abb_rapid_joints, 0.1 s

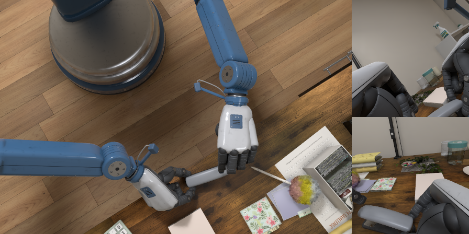R joints 74 35 -105 87 -160 28 -53, 865 -48 26, 16 64 -76, 97 -23 0, 10, tips 22 44 176, 22 88 178, 10 64 89, -15 61 80, -31 59 72. L joints 21 12 -16 91 53 -32 -34, 879 59 103, 57 -41 -72, -58 41 -70, 0, tips 30 -62 114, 25 -68 177, 8 -62 105, -14 -57 94, -31 -55 85. Torso joints 360. Camera 818 -57 1138, -14 8 -99, 53 85 -1
T_ROB_R: MoveAbsJ [73.6,35.4,-104.6,87.3,-160.1,28.1,-53.2], vmax, fine, tool0;
T_ROB_R: g_MoveTo 10.5;
T_ROB_R: Set_thumb [21.6,44.2,176.4];
T_ROB_R: Set_index [21.9,88.3,178.3];
T_ROB_R: Set_middle [9.5,63.6,89.2];
T_ROB_R: Set_ring [-14.6,61.0,79.8];
T_ROB_R: Set_little [-31.3,59.2,72.4];
T_ROB_L: MoveAbsJ [21.4,12.1,-16.4,91.2,53.2,-32.3,-33.8], vmax, fine, tool0;
T_ROB_L: g_MoveTo 0.0;
T_ROB_L: Set_thumb [30.0,-62.4,114.0];
T_ROB_L: Set_index [24.9,-68.0,176.9];
T_ROB_L: Set_middle [8.4,-62.0,105.3];
T_ROB_L: Set_ring [-14.0,-57.4,93.6];
T_ROB_L: Set_little [-31.5,-54.8,84.8];
Set_torso [360.0];

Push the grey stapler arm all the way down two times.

T_ROB_R: MoveAbsJ [73.7,35.4,-104.7,87.3,-160.0,28.0,-53.2], vmax, fine, tool0;
T_ROB_R: g_MoveTo 11.2;
T_ROB_R: Set_thumb [21.6,43.4,176.4];
T_ROB_R: Set_index [21.7,89.1,178.2];
T_ROB_R: Set_ring [-15.0,61.5,80.0];
T_ROB_R: Set_little [-30.7,59.2,72.4];
T_ROB_L: MoveAbsJ [20.1,12.3,-15.4,95.2,50.7,-34.6,-30.9], vmax, fine, tool0;
T_ROB_L: Set_thumb [30.8,-62.8,113.8];
T_ROB_L: Set_index [24.9,-68.1,176.9];
T_ROB_L: Set_middle [8.4,-62.0,105.2];
T_ROB_L: Set_ring [-14.0,-57.4,93.5];
T_ROB_L: Set_little [-31.6,-54.7,84.3];
